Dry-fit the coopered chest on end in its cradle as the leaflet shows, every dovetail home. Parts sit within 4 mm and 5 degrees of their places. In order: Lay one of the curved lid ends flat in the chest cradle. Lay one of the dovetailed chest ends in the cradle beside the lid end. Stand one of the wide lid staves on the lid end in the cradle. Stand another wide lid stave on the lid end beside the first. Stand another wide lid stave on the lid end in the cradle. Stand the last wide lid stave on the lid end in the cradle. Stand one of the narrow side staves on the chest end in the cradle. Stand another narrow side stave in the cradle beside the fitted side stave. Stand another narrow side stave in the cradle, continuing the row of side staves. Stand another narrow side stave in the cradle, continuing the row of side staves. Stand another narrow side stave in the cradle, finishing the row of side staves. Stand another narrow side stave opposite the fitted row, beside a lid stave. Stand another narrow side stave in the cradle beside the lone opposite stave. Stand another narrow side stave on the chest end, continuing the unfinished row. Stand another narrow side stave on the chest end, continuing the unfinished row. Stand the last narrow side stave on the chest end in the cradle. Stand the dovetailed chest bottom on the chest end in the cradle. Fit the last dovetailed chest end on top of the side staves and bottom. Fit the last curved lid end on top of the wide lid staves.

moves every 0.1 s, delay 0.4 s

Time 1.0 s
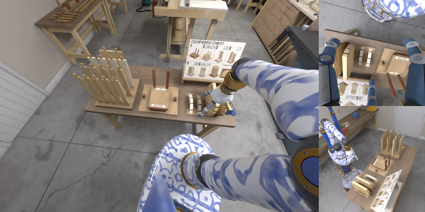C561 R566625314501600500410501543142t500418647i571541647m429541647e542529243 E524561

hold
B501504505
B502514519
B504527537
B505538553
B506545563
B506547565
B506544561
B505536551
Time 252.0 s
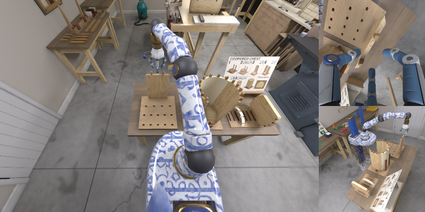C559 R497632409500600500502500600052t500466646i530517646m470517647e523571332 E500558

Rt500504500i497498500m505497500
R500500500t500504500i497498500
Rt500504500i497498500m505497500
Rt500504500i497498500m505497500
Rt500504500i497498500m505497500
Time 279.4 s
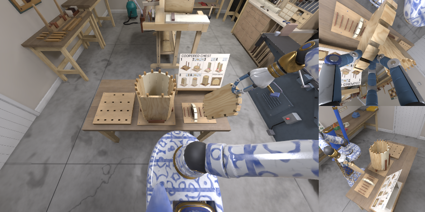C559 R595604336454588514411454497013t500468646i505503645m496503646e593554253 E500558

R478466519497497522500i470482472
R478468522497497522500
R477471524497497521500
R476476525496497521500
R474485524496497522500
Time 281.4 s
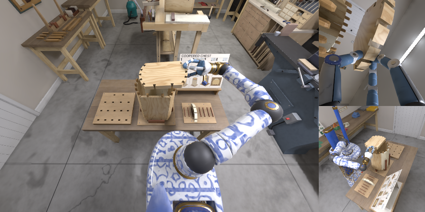C559 R532603374402483489517401503013t500470645i505505646m496505647e607603303 E500558

R497502500
hold
hold
R500499500499500503500
hold
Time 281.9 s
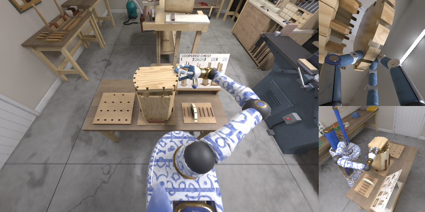C559 R524611376402481489518402503013t500470645i505505646m496505647e605606306 E500558

hold
R500500499499500502500
R500500499498500502500
R499501500
R499501500498499501500
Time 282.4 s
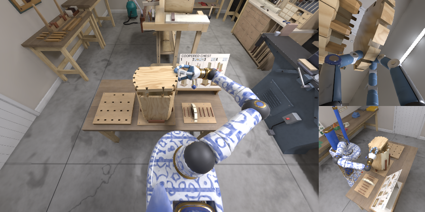C559 R524611376403480489519402504013t500470645i505505646m496505647e605607306 E500558

R499502500497499501500
hold
R499501500498500501500
hold
hold
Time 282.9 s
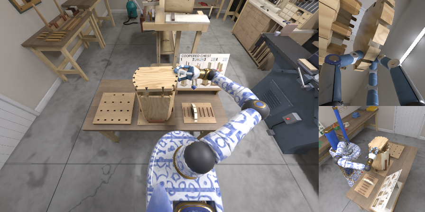C559 R524612376403481489519402506013t500470645i505505646m496505647e605607306 E500558

hold
hold
hold
R500500499
R500501499
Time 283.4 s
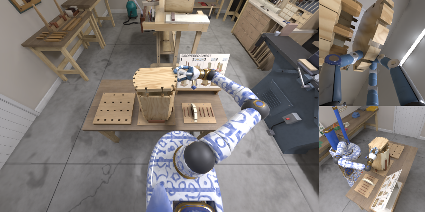C559 R523612376402481489518402508013t500470645i505505646m496505647e605607306 E500558

R500502500
hold
R500500500
hold
hold
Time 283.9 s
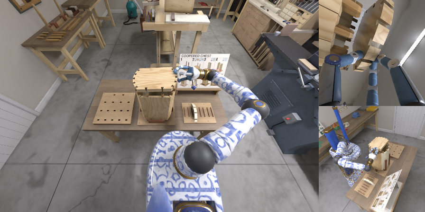C559 R523613376402481489518402508013t500470645i505505646m496505647e605607306 E500558

hold
hold
R500498500
R500497500500499502500
hold
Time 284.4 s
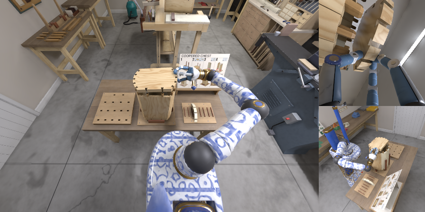C559 R523613376402481489518402508013t500470645i505505646m496506647e605607307 E500558

R499498499
R499498499
hold
R500498500
hold
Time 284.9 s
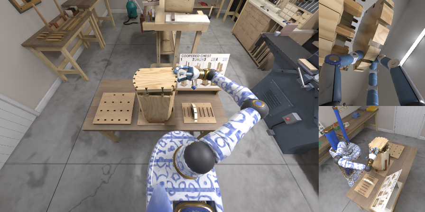C559 R523613376403481488518402508013t500470645i505505646m496506647e605607307 E500558

hold
R500500500
R500501500
R500502499
R500502499
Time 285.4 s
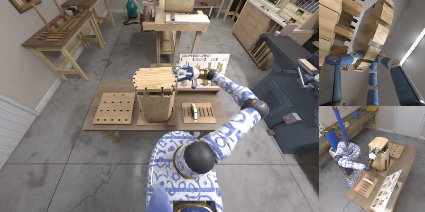C559 R523612376403481488518402508013t500470645i505505646m496506647e605607307 E500558

hold
hold
hold
hold
hold
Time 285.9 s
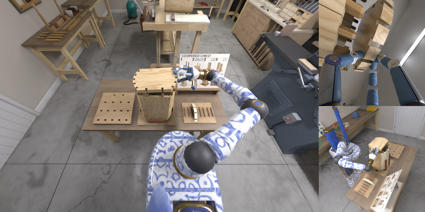C559 R523614376403481488518402508013t500470645i505505646m496506647e605608307 E500558

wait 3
R500500499
R500501499
R500502499
R499502500
R499502500
R500503500
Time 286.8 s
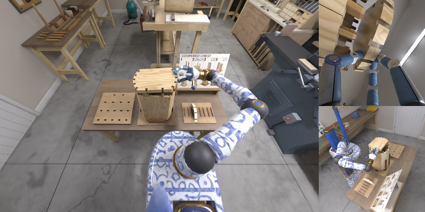C559 R523614376403481488518402508013t500470645i505505646m496506647e605608307 E500558

R500503499
R500503499
R499503500
Rt500524490
R499501500
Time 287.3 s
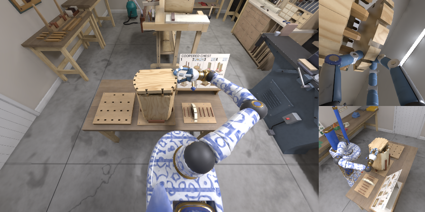C559 R523616376403481488518402508013t500471644i505505647m496506647e605609307 E500558

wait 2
R499501500499499499500
R499501500499499495500
R498501500499500491500
R497501499499500488500
R497501499500500486500
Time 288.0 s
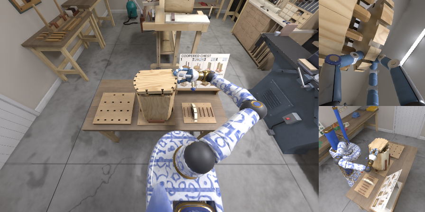C559 R523616376402482488517402508013t500471644i505506647m496506647e604608307 E500558

R497502500500500484500m530479470
R497503500499500483500
R497502500499500484500
R498502500499500487500t500522490i468482471m530481471
R498503500499500489500
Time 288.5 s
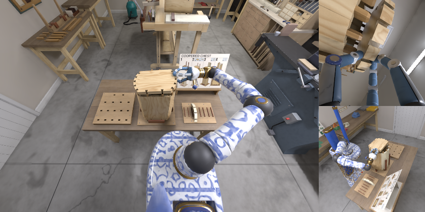C559 R523617376401501488498400509013t500471645i505505646m496506646e603596307 E500558

hold
R499503500500500495500
hold
hold
R501505501
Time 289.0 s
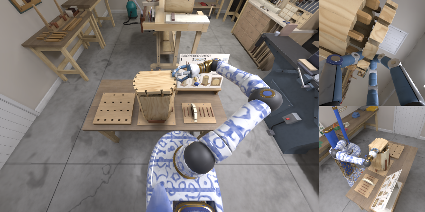C559 R522617376403521487478403510011t500473644i506505646m497505646e600587307 E500558

R503507502
R503507502
R503507502
R501508501
R500509501
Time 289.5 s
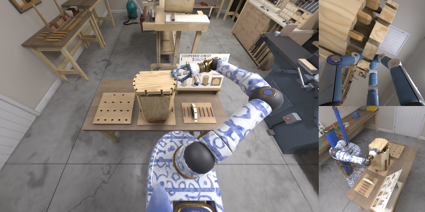C559 R522617377403521487478403510011t500474644i506506647m497506646e599587307 E500558

R500510501
R500511501
R500511501t500518491m529476470
R500511501
R500512501i467476469
